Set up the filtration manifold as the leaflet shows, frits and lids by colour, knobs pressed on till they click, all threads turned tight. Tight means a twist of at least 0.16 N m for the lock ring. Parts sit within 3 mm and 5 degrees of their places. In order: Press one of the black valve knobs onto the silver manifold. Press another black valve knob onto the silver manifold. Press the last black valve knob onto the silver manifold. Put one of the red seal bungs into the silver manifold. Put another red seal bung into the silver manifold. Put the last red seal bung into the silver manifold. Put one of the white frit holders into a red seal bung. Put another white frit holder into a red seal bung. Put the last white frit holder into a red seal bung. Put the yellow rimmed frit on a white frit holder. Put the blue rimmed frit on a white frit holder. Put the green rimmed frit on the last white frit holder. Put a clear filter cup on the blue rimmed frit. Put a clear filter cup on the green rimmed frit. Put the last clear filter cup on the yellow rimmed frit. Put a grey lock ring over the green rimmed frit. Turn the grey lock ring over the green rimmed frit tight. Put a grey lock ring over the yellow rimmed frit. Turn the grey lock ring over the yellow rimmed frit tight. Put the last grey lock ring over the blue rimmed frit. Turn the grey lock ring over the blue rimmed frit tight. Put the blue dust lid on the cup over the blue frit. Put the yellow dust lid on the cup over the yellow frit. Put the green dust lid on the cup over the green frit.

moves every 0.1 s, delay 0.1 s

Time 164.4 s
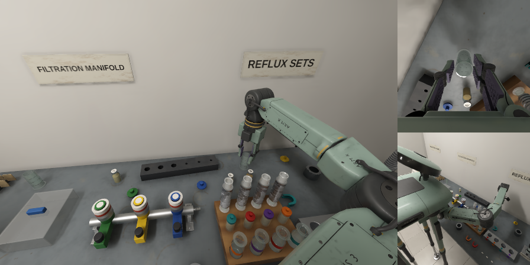C534 R550609370500600500571500429035e577561285

hold
hold
hold
hold
R500489500
R500477500
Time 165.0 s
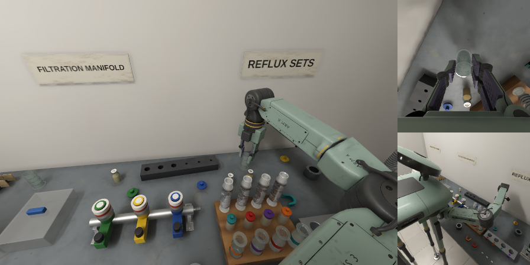C534 R550609370500600500571500429032e577561285

R498467499
R495464496
R486466488
R475470479
R465475471
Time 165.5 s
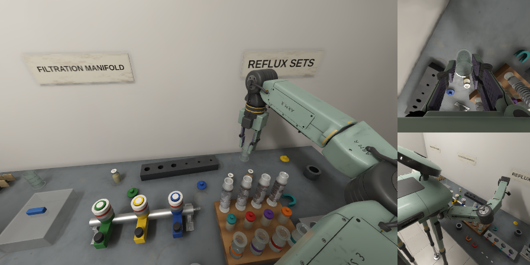C534 R546592366500600500571500429032e575553284

R461481467
R459485465
R457488464
R456489463
R456490463e497491495
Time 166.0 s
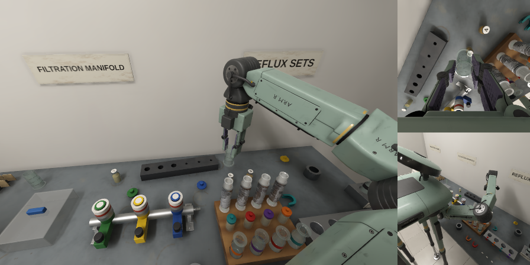C533 R525583349501600501571500429032e575545277

R455490462e499502505
R456491464e497502509
R456491463e493493506
R456491463e490487505
R457490464e490494515
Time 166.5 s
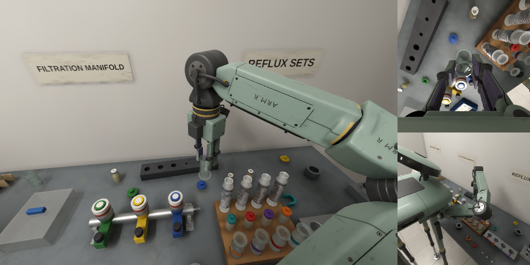C534 R503578330501600501571500429032e573542277

R459491466e488495518
R465493472e488491513
R474494479e489489507
R483496486e493495507
R491498493e496503509
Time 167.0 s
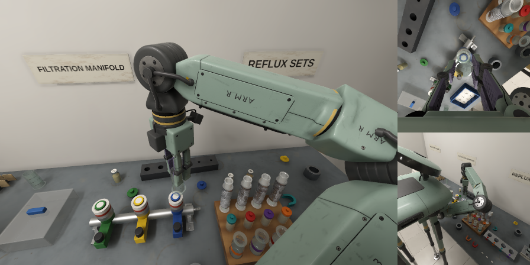C533 R486574316501600500571500429032e567537283

R496499497e499508511
Re500509510
hold
hold
hold
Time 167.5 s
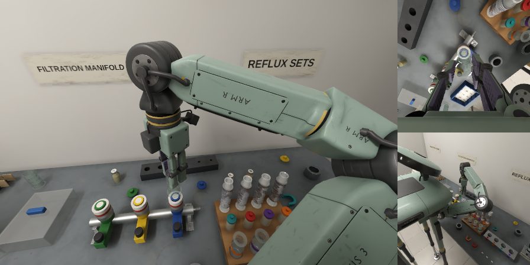C534 R484574314500600500571500429032e566539287

R500509500
R500517501
R500519501
R500513500
R500507499
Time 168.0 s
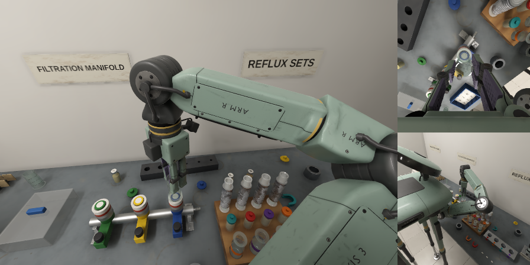C534 R484580314500600500571500429032e567541287

hold
hold
R500502500500500500510
hold
hold
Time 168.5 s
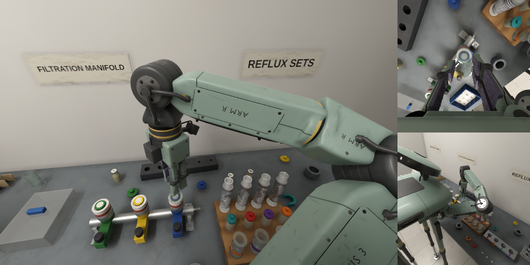C533 R484581314500600500571500429036e567542287

hold
R500495500
R500487500
R500478500
R500471500e493490500
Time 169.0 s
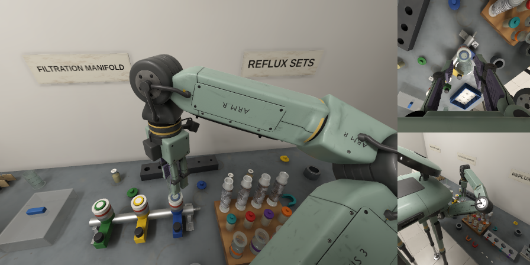C534 R484577314500600500571500429042e567541287

R502473501500500499512e494492501
R506482503
R507491503500500500500
R505497502
hold
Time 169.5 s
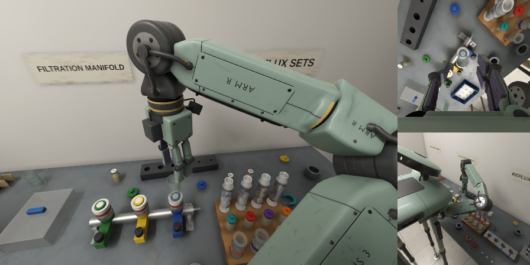C534 R486567315500600500571500429054e565538286

R500500500
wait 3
B500501500
B498504500
B497508500
B495512500
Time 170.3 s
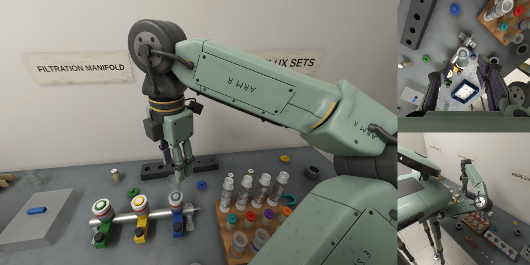C534 R486568315500600500571500429054e565538286

B493516500
B491520500
B490523500
B489527500
B487530499
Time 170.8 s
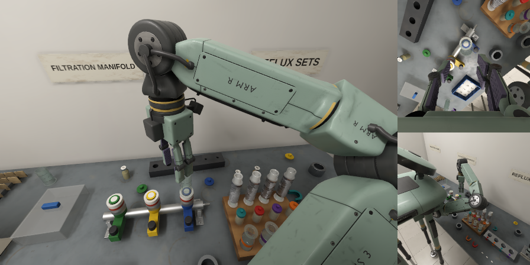C533 R486567315500600500571500429054e566538286

B486533499
B484536500
B483538500
B482541500
B482543499
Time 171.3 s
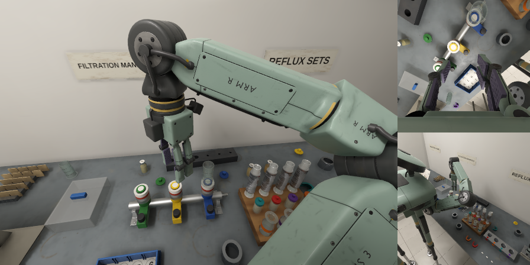C534 R486568315500600500571500429054e565538286

B481545499
B481545500
B480546500
B480546500
B480546499
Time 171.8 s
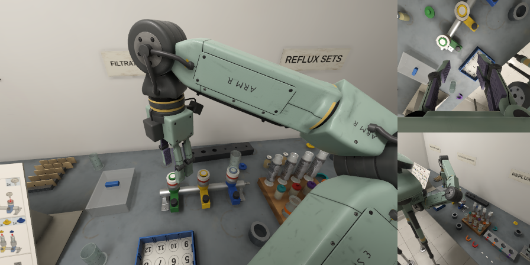C534 R486567315500600500571500429054e565538286

B480546499
B480547499
B480546500
B481544500
B482541500
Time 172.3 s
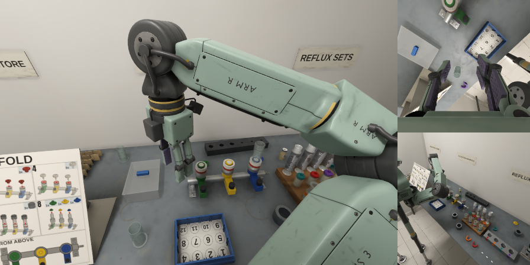C533 R486567315500600500571500429054e566538286

B483540499
B484537500
B485535500
B486532500
B488529499
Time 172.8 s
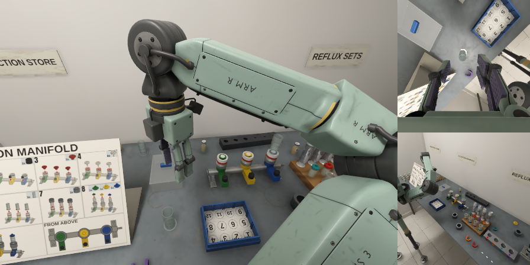C533 R486567315500600500571500429054e566538286

B489525500
B491521500
B492518500
B494514499
B496510500
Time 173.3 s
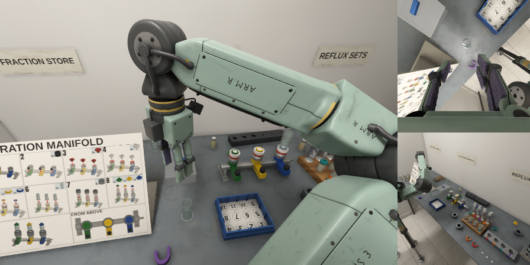C533 R486567315500600500571500429054e566538286

B498506500
hold
hold
hold
R503509501
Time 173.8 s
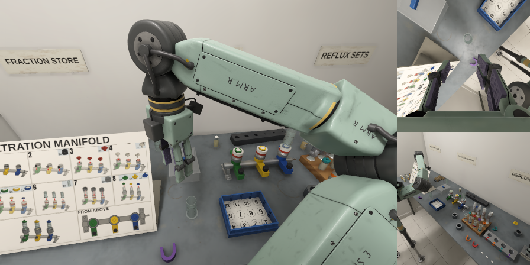C533 R486567315500600500571500429054e566538286

R505520501
R509532502
R512539503
R513544503
R512542503500499500500e515527497
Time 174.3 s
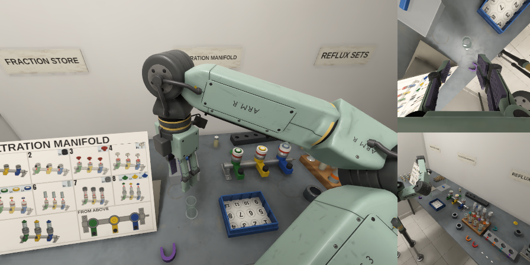C533 R490579316500600500571500429054e570544285

R511536502e512525498
R508527502
R505517501
R503509501
hold
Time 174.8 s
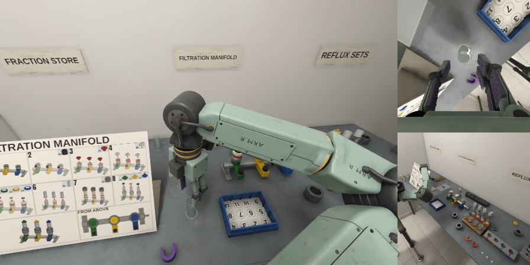C534 R494596317500600500571500430054e576555284

R500501500
hold
hold
R500508501
R500517501
R500523501
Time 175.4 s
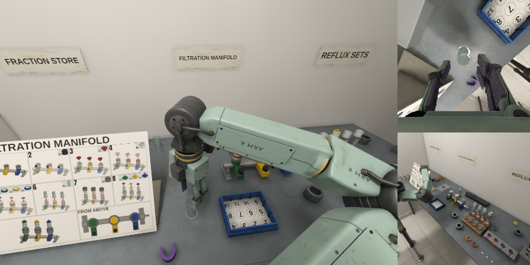C533 R495599318500600500571500430054e576556284

R500523500500500500489
R500519500
R500513500
R500506500
hold
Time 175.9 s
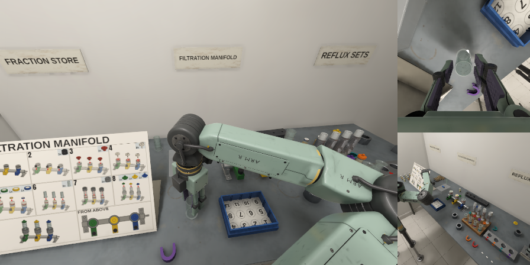C534 R495608318500600500571500430043e577560284

hold
R500500500500500500484
hold
hold
hold
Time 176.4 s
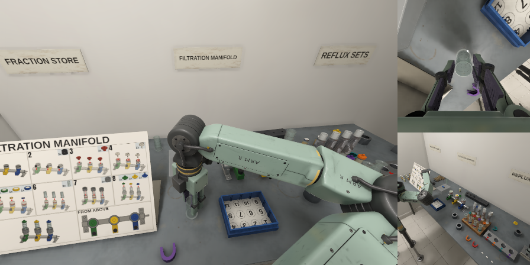C534 R495609318500600500571500430033e577560284

hold
hold
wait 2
R500490500
R501481501
R505476506
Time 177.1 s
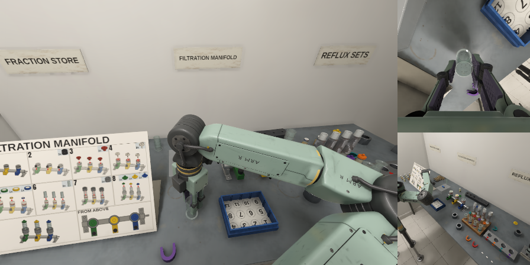C534 R495608318500600500571500430032e577560284

R511477512
R519476520e502489489
R526475527e501483485
R530474531
R532474534
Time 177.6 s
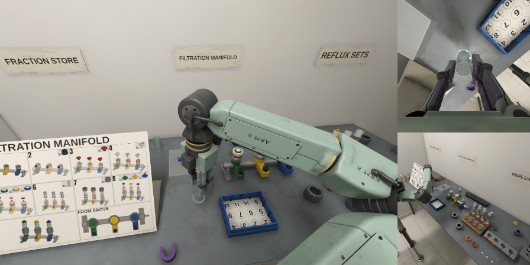C534 R502595325500600500571500430032e577554280

R533475535
R533475535
R534475535
R533477535e493487503
R533478535e490481502
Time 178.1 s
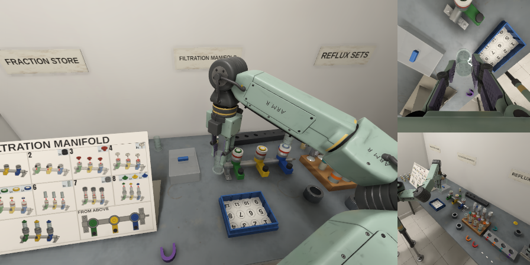C533 R519581343500600499571500430032e576551280

R533478534e489484506
R531481533
R526487529
R520496522
R513502514
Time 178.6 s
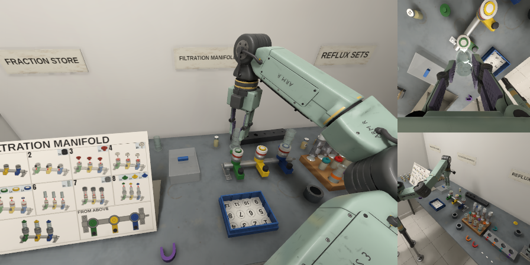C534 R535571360500600499571500430032e570545285

R507506507
R501506503
hold
R500502500
hold
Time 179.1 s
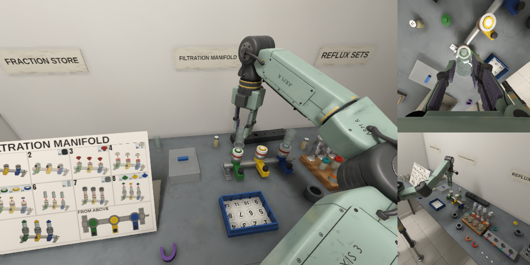C534 R538573364500600500571500430032e570546286

hold
hold
R499509500
R499517500
R500518500
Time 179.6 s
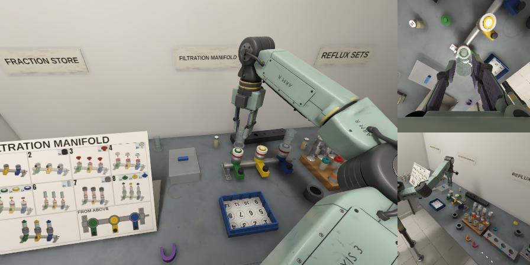C533 R538574364500600500571500430032e571546286

R500514500500500501500
R500507500
R500503500
hold
hold
R500502500500500500510
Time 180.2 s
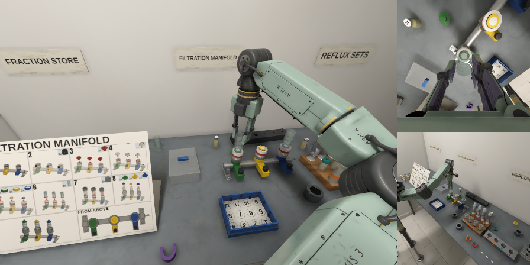C533 R538580364500600500571500430032e572549286

hold
hold
hold
hold
hold
R500494500
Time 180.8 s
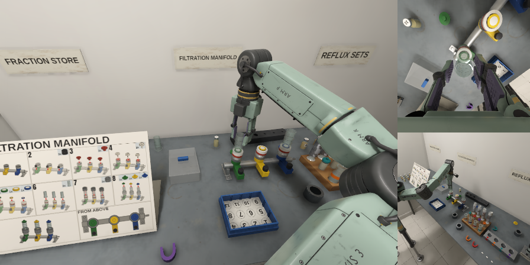C533 R538581364500600500571500430042e572549286

R500484500
R499476500
R497476501
R489484505500500500511
R477494510
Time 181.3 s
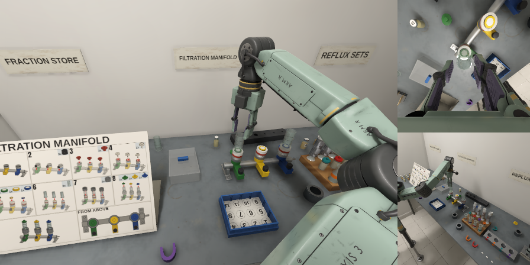C533 R538573364500600500571500430042e570545287

R465504514
R456510518
R451513519
R449515521
R448516521
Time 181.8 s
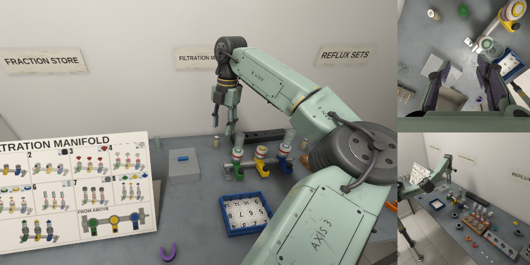C534 R520574371500600500571500430053e561544297

R449516521
R449516520
R447517521
R448517521
R448517521
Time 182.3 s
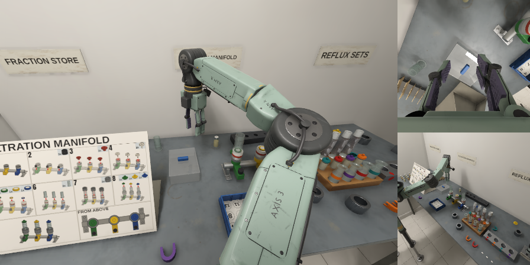C533 R493583382500600500571500430053e545546313

R448517521
R449516521
R450516521
R451516520
R456515518
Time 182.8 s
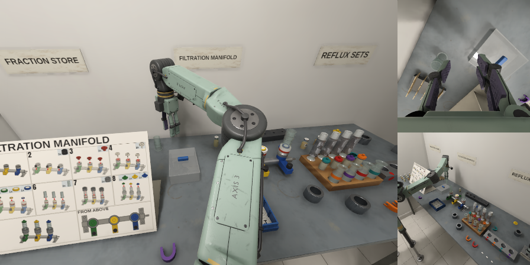C534 R466591393500600499571500430053e523550326

R464511515
R476507511
R486505506
R493503503
hold
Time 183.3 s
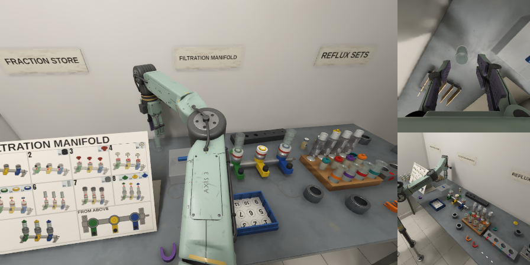C534 R450596399500600500571500430053e505554331

hold
hold
hold
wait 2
R501500500
hold
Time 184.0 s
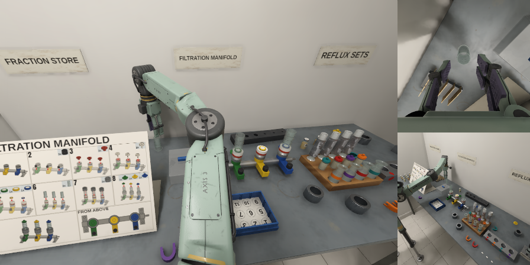C534 R449597400500600500571500430053e504554331

hold
hold
R500508501
R499517501
R500524501
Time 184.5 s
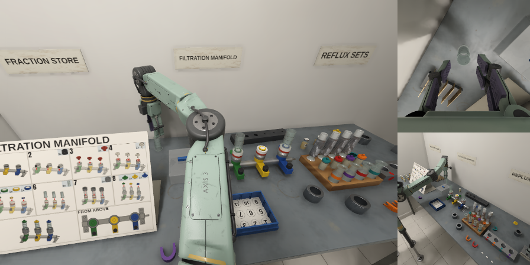C533 R449599400500600500571500430053e505555331

R500524501500500500489
R501520500
R500513500
R500507500
hold
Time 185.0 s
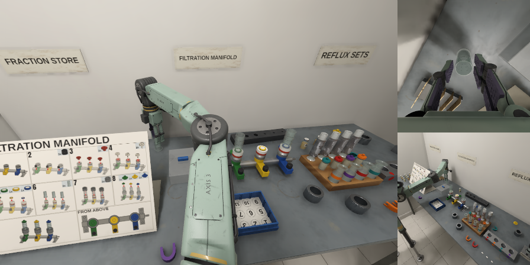C534 R449608400500600500571500430042e507559332

hold
R500500500500500500485
hold
hold
hold
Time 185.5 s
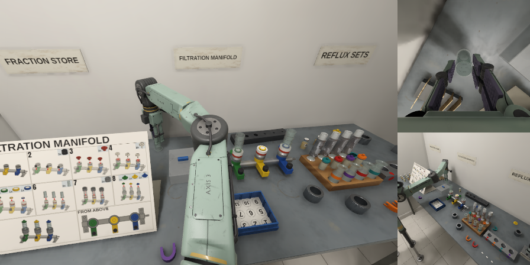C534 R449609400500600500571500430032e507560332

hold
hold
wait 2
R500490500
R501480500
R509474499
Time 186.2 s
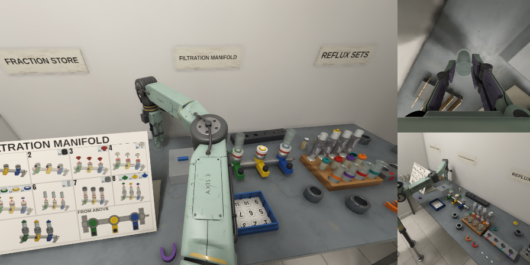C534 R449606400500600500571500430032e507559332

R519475498
R532473498
R540473497
R547471496
R549472496e530490489
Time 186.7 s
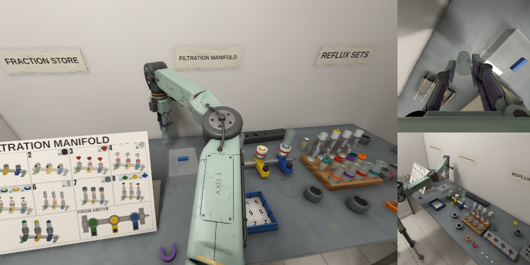C534 R463593399500600500571501430032e514552329

R549472496
R550474496
R550475495
R549477493
R552480491
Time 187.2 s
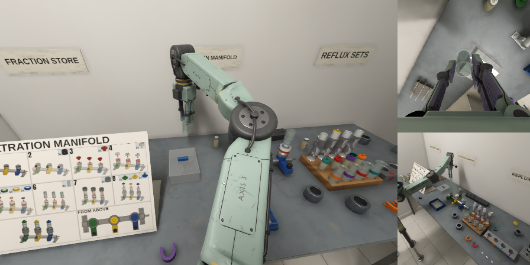C533 R489579397500600500571501430032e529547322

R553482489
R552486486
R553488484
R553492482
R551495480
